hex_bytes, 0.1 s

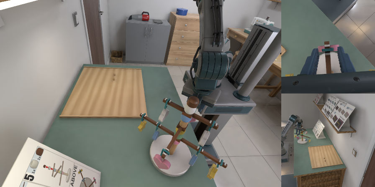R 247 376 395, 20 94 28, 82 -1 -58, 36. Base. Camera 597, 5 64 77, 100 -8 0

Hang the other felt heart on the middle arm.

859801771800800800ABE800800800
